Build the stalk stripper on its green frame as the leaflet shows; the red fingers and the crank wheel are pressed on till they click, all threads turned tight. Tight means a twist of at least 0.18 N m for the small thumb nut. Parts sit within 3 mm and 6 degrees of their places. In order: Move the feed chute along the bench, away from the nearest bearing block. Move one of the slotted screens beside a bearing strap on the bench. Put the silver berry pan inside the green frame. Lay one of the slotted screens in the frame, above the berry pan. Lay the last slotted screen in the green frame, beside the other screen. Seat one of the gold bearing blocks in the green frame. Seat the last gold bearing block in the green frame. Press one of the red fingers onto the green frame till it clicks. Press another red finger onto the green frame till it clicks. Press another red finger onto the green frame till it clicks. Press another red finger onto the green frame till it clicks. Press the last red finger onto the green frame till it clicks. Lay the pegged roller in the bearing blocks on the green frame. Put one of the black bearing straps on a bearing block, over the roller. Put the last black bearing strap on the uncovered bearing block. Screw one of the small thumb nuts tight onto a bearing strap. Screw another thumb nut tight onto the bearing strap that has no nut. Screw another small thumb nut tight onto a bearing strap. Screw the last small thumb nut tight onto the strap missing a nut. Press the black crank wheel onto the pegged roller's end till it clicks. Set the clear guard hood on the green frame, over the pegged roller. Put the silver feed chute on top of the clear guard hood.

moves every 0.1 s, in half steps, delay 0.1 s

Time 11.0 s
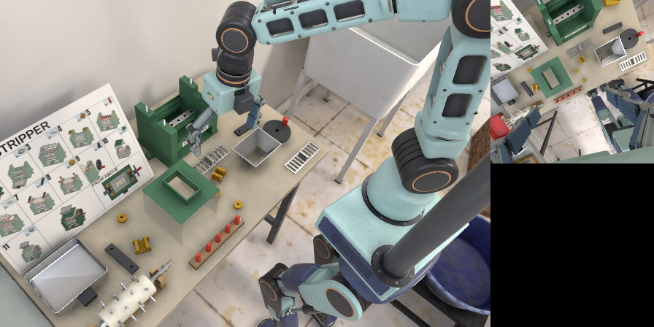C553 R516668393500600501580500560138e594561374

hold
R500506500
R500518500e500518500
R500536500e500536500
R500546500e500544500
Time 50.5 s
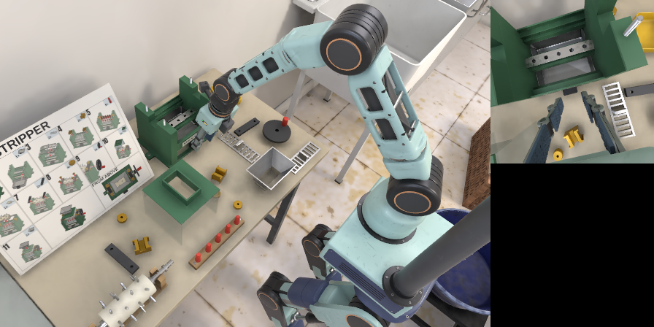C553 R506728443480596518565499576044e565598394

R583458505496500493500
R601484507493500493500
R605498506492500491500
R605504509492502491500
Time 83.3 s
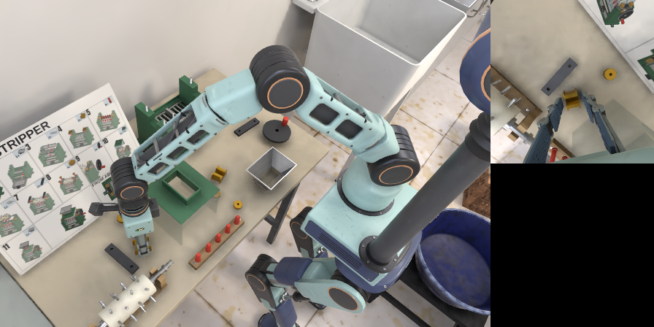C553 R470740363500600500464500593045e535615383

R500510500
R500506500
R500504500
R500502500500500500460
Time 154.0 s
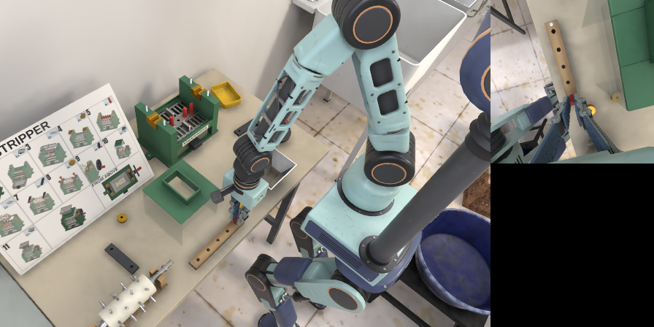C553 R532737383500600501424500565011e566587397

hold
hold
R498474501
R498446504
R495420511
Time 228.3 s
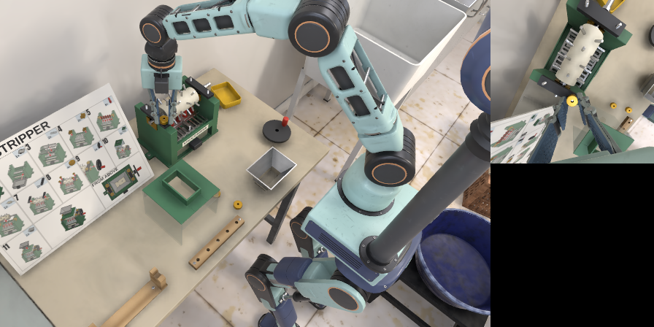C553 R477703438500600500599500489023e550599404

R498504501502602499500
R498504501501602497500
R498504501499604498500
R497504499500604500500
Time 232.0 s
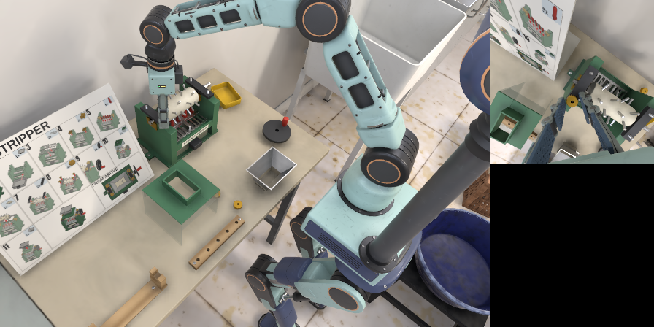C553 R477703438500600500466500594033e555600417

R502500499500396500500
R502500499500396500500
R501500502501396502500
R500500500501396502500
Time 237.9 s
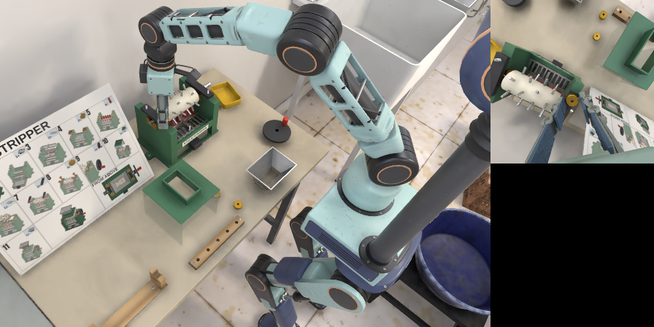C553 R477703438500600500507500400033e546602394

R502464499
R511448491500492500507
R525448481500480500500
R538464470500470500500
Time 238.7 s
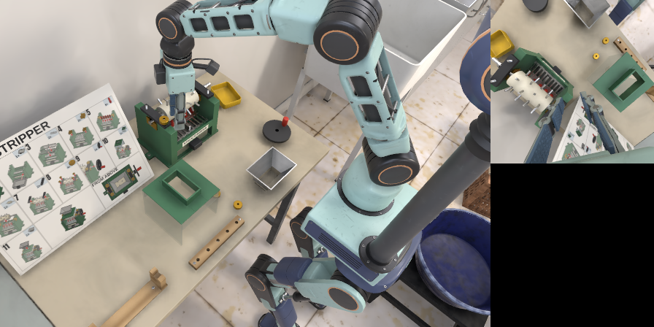C553 R488694429499600500536501407040e559591391

R545526463500464500500
R546528464500464500500
R546530464500464500500
R546530464499464498500
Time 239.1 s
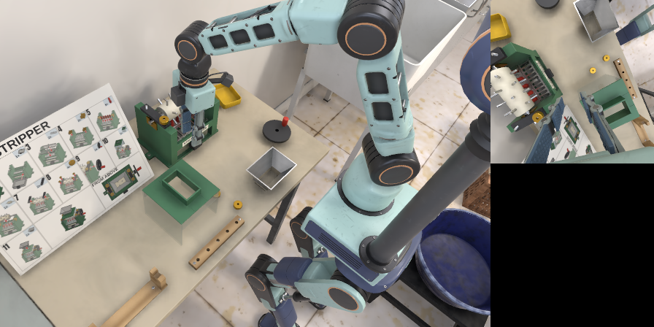C553 R498700421499600500560500420040e567586390

R546532464499464498500
R544532466500466500500
R546532464500466500500
R544540466500466500500
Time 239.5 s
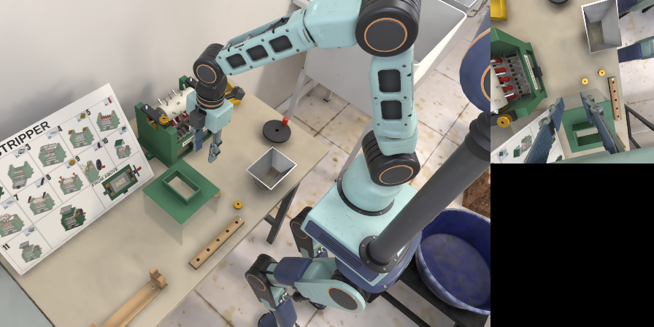C553 R508707413499600500580501440040e572583389

R541558468500466500500
R535568474500472500500
R522566483500484500500
R509556492499492498500
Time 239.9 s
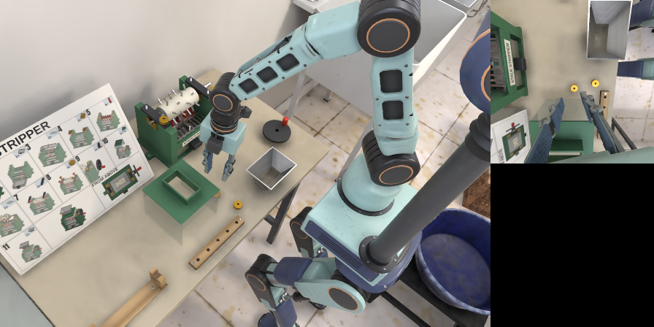C553 R516720407499600500591501459040e572583389

R503540498
R500526500500500500500
R502514499
R500508500
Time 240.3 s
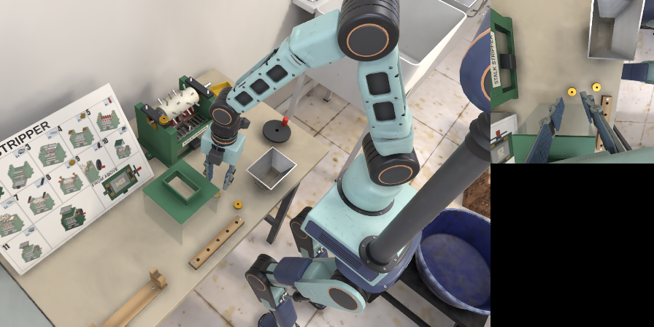C553 R517728406500600500592500461040e565587389

R500506500
hold
hold
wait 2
R500520500
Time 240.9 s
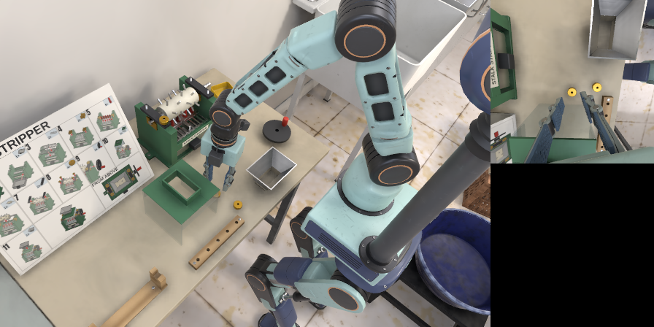C553 R517729406500600500592500461040e565587389

R501540502
R499548503
R500546500
R500536500
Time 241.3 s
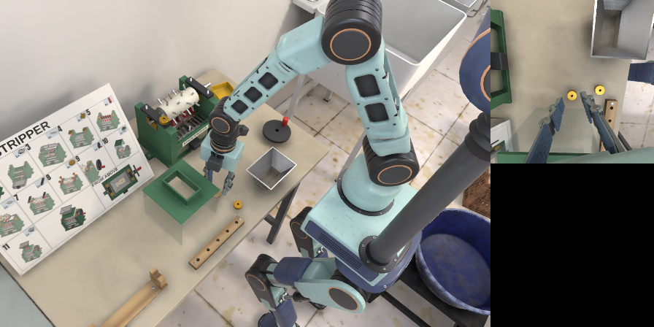C553 R517736406500600500592500461040e559591390

R500524500
R500514500
R500510500
R500506500
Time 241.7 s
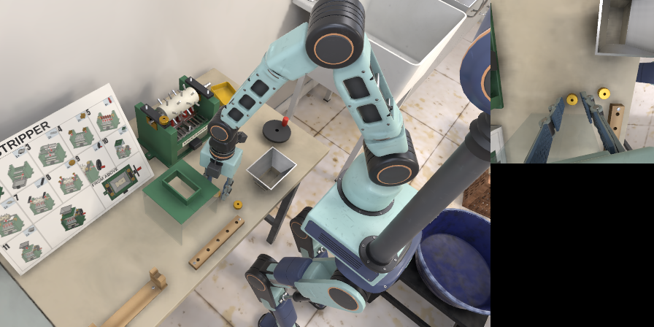C553 R517742406500600500592500461040e555594392

hold
hold
R500500500500502500460
hold
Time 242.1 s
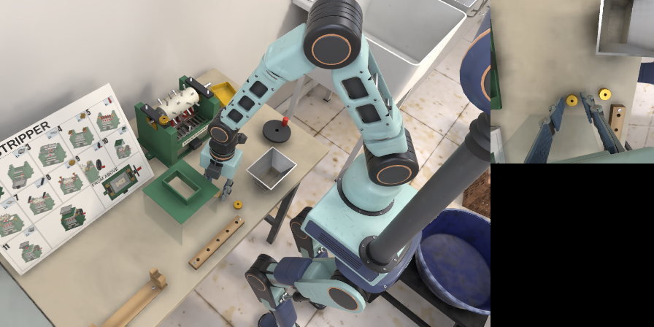C553 R517743406500600500592500461040e554595392

hold
hold
hold
hold
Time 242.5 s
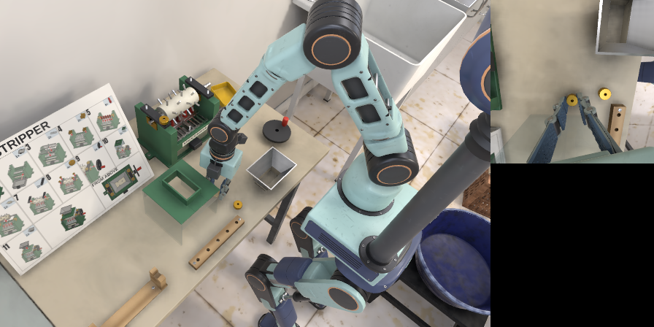C553 R517743406500600500592500460023e554595392

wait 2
R500474500500498500500
R499444503
R498420516500490500500
R496412529502480499500
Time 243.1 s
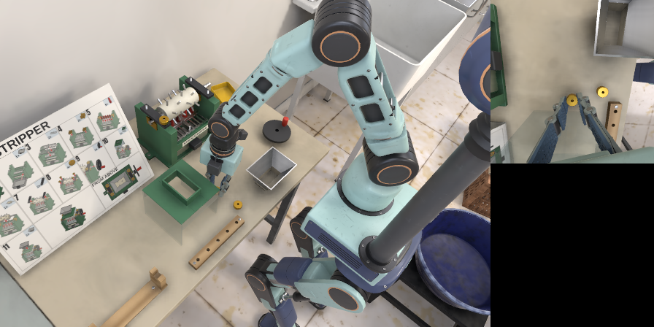C553 R517737407499600500592500461023e559591391

R492426542502470499500
R490448550499466498500
R487462557499464498500
R489468555500462500500
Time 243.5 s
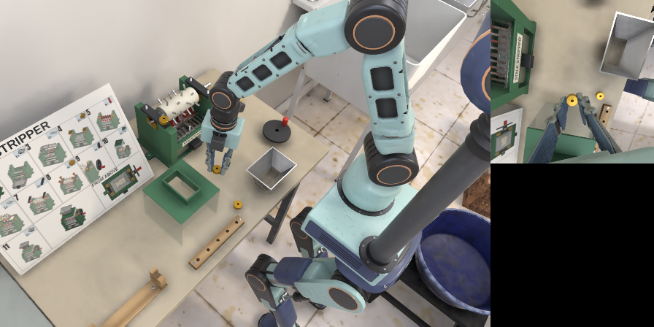C553 R515720417500600500599500484023e570585395

R491470554501462502500
R491470554500464500500
R489472555502464499500
R489472555502462499500
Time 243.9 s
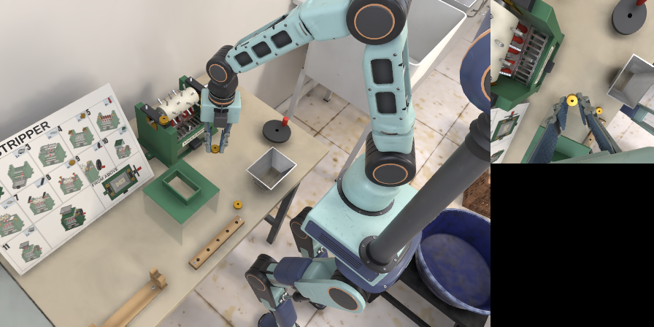C553 R513714427500600500600500509023e571585398

R489470555500462500500
R491472554500464500500
R491472554501464502500
R490470553501462502500
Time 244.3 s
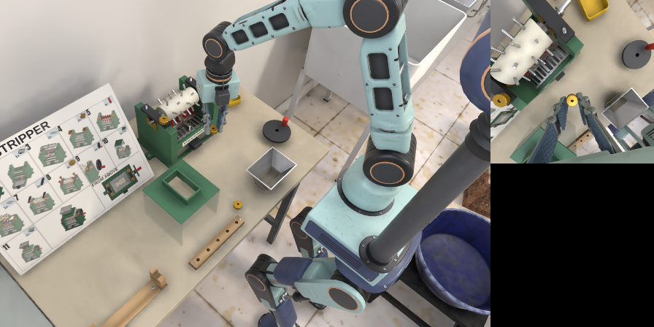C553 R511708439501600500593499537023e571585403

R491470554500462500500
R489472555500464500500
R489472555500464500500
R491472554501462502500
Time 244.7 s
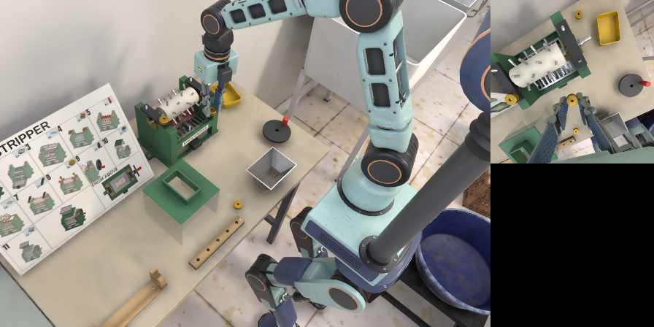C553 R509700453500600500577500564023e571587410

R491476554501462502500
R490480553500464500500
R489486548500468500500
R492494542501472502500
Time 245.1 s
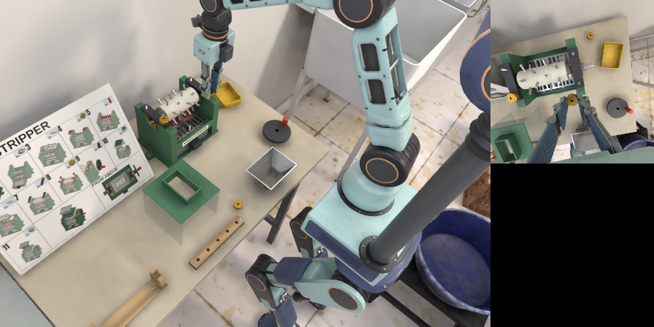C553 R507696463500600500559500581023e570589415

R496500529503480501500
R498504518502488499500
R498508511500492500500
R499510506
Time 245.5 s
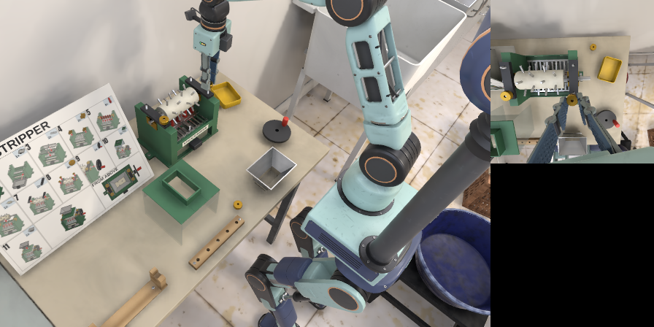C553 R506695470501600501545499589023e568592419

R498508501
R499504498
R500502500
hold
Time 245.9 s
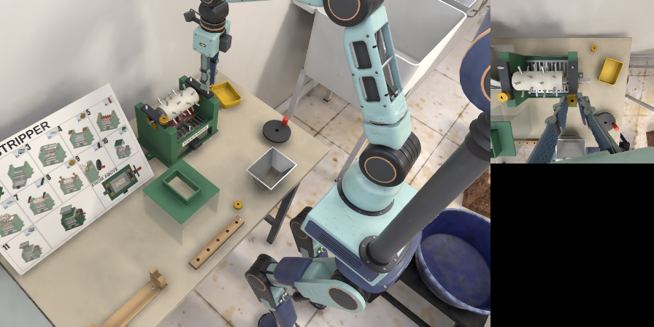C553 R505697471500600500543500590023e568592420

R500500500
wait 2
R500502500
R503506501
R503510501
R502512499
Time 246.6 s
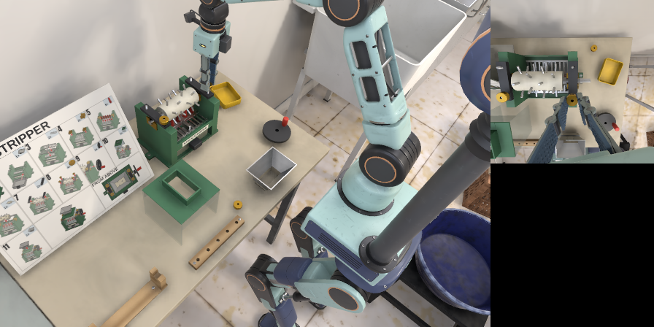C553 R506698471500600500543500590023e568593420

R500512500
R500510500
R500510500
R500512500
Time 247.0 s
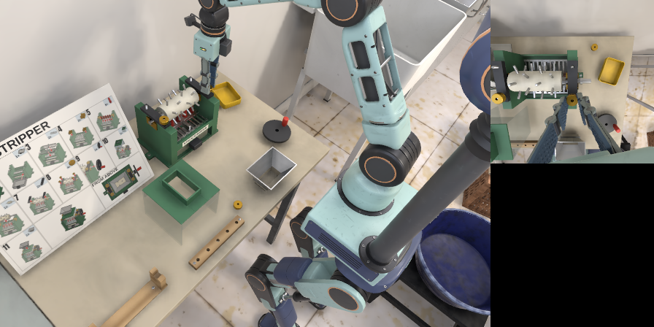C553 R506701471500600500543500590023e567593421

R500512500
R500512500
R500514500
R498500501
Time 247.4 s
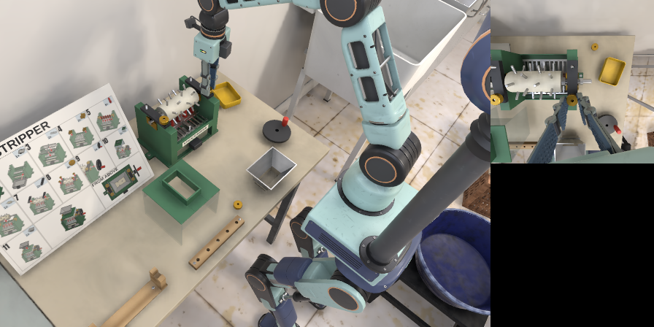C553 R506702471500600500543499590023e566594421

hold
hold
hold
hold
hold
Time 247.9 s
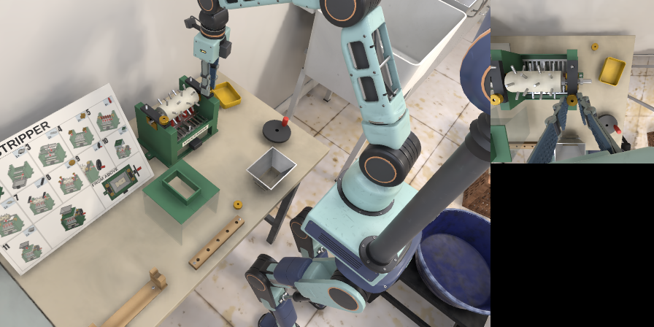C553 R506702471501600500543500590023e567594421

R500502500502542499500
R500502500502584499500
R498502501500600500500
R498502501500600500500
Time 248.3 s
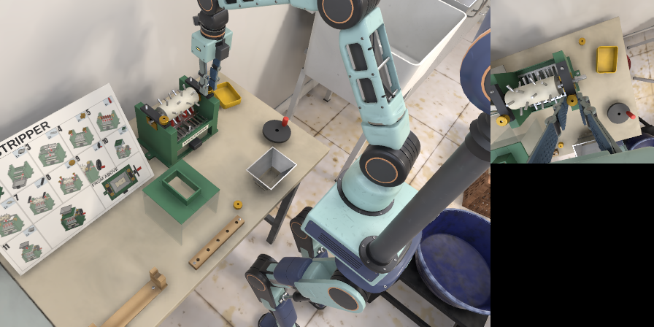C553 R506702471501600500575499566023e565594419

R498502501502600499500
R498502501502598499500
R500502500500600500500
R500502500500600500500
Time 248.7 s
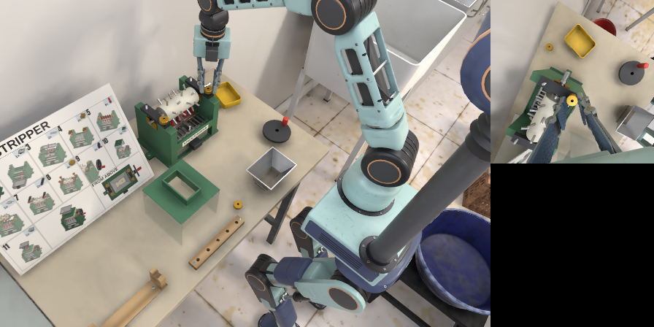C553 R506702471500600500600500496023e562594415

R500502500502600499500
R500502500502600499500
R500502500500600500500
R500502500500600500500
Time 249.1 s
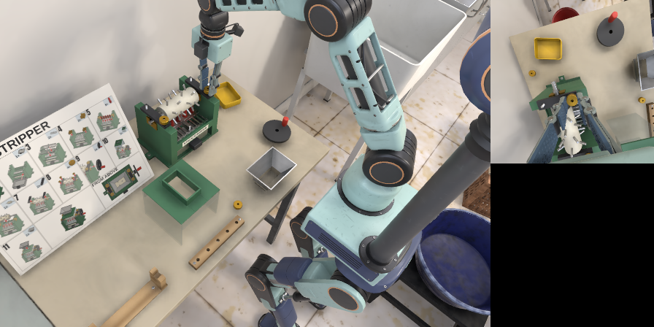C553 R506702471500600501563501422023e558595410

R500502500500600500500
R500502500500600500500
R500502500499600498500
R500504500499600498500
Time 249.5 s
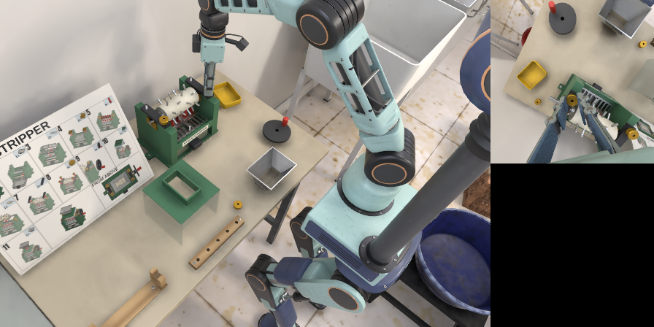C553 R506702471500600501500501400023e555596407

R500504500500600500500
R500504500500594500500
R500504500500556500500
R500504500500520500500
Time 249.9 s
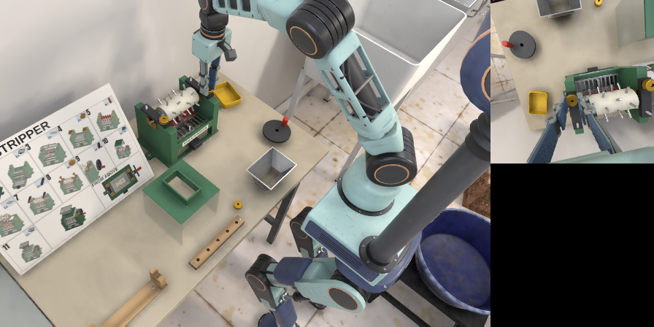C553 R506702471500600501435501424023e551599403

hold
hold
R500500500500500500500
hold
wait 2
